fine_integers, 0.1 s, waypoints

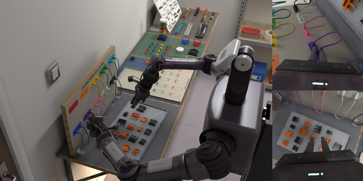R 558 -278 133, 41 19 -89, 41 -91 -1, 24. L 718 -96 131, 65 -67 -35, 0 46 -89, 10. Base. Camera 67 931 1276, 28 -73 -63, -93 -36 0
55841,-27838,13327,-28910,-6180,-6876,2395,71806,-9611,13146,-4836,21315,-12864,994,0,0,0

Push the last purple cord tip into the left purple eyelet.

55865,-27819,13267,-28916,-6130,-6874,2395,72327,-9577,13173,-4847,21328,-12861,0,-16,-28,-3
